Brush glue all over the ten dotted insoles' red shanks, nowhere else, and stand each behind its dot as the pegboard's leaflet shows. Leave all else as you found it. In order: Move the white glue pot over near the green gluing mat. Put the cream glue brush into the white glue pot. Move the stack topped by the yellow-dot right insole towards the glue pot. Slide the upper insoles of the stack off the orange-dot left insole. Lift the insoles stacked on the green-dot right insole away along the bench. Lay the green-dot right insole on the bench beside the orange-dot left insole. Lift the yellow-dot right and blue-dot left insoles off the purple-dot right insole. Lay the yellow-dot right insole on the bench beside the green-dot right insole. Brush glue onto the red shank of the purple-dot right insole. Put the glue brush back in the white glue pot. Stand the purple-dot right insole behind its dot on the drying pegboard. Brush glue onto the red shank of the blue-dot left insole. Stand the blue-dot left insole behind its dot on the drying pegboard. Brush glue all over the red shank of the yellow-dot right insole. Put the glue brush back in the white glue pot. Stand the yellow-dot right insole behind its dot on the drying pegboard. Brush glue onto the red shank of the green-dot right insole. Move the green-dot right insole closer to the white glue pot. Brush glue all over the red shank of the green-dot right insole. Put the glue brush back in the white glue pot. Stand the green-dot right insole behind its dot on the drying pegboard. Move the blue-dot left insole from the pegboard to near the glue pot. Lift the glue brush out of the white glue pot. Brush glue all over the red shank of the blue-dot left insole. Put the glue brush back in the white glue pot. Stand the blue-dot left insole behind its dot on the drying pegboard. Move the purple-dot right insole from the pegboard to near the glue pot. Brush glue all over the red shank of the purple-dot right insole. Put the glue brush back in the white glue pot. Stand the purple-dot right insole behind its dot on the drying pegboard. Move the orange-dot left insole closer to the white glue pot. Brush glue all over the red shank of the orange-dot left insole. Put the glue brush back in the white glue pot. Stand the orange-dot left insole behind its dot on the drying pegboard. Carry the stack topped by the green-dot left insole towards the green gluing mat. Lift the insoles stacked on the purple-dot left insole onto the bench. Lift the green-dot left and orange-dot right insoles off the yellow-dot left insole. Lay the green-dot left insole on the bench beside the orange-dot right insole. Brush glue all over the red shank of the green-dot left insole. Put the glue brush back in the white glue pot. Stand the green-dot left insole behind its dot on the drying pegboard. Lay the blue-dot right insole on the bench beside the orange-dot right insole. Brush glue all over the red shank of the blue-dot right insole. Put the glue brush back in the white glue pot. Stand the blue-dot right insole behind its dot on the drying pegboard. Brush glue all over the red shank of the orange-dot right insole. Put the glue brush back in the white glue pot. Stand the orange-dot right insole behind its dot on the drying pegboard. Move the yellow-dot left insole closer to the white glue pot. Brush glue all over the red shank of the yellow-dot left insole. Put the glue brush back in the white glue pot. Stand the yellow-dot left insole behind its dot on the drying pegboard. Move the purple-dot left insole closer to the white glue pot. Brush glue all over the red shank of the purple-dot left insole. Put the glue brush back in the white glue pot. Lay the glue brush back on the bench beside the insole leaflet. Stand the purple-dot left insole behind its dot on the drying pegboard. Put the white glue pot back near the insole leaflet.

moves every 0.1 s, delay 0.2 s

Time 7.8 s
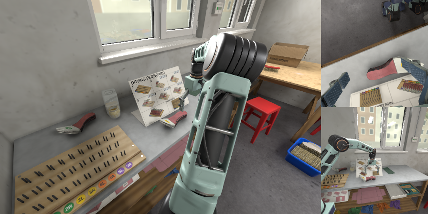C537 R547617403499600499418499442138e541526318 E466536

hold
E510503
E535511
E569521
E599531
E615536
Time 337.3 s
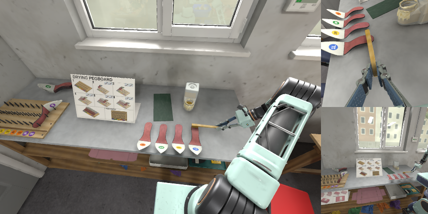C549 R598683361430571506513504599013e603568317 E506549

R497505475513499498500e512490478
R498505481511499498500
R499505483509500498500
R499505483508500498500
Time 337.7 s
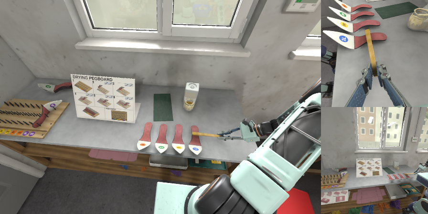C549 R596683347432570521512482598013e608558305 E506549

R498504484505500499500
R498504485501500500500
R497504487495500500500
R498502490490500501500
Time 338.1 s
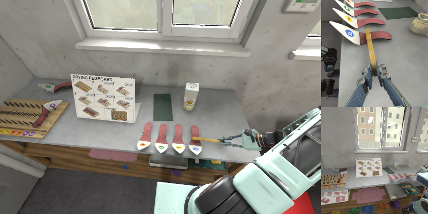C549 R595685339434569530512470595013e613556297 E506549

R500495503488500501500
R503490516488500501500
R505490529487499502500
R504492537486499502500
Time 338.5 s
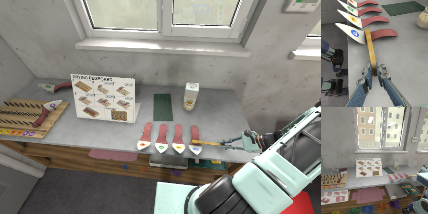C549 R595685336434571522512481597013e610555300 E506549

R504497537486500502500
R503501532487501501500
R503504525487501501500
R502504522488500501500
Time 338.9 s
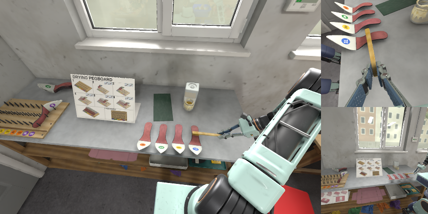C549 R597682350432573506511503599013e603561313 E506549

R502504519492500500500
R502504518496500500500
R502504517498501500500
R502504516500501499500
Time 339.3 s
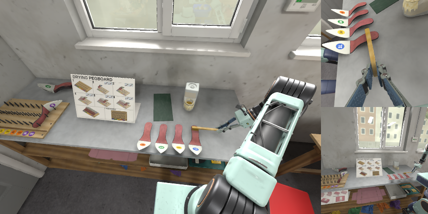C549 R598684360431572493511520597013e599573322 E506549

R502504515502500499500
R501502512504500499500
R500497499508500499500
R498490484513500498500
